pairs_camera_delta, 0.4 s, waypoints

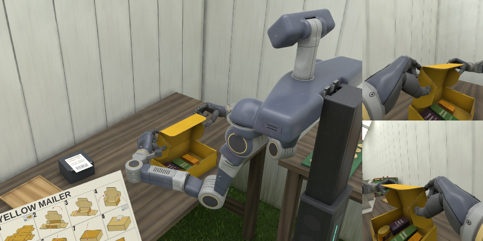R 80 0 1815, -71 65 -28, -67 -74 -3, 32, tips 16 15 124, 15 80 125, 6 44 74, -10 40 66, -22 39 59. L -82 81 1673, 56 2 83, 34 91 -25, 31, tips 16 -15 124, 15 -80 126, 6 -44 75, -10 -40 66, -21 -39 59. Base. Camera 1904, 0 -87 -50

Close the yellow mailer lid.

R: position x=+35 y=+54 z=-10 rotation rx=+17.3 ry=-12.2 rz=+16.1 grip=-1 thumb thumb_x=-1 thumb_y=+0 thumb_z=+1 index index_x=+1 index_y=-2 index_z=+0 middle middle_x=+0 middle_y=+0 middle_z=+0 ring ring_x=+0 ring_y=+0 ring_z=+0 little little_x=+0 little_y=+0 little_z=+0 | L: position x=+36 y=+53 z=-9 rotation rx=+19.5 ry=-6.6 rz=+16.1 grip=-1 thumb thumb_x=-2 thumb_y=+0 thumb_z=+1 index index_x=+0 index_y=+1 index_z=+0 middle middle_x=+0 middle_y=+0 middle_z=+0 ring ring_x=-1 ring_y=+0 ring_z=+0 little little_x=+0 little_y=+0 little_z=+0 | base forward=+0 left=+0 turn_left=+0.0
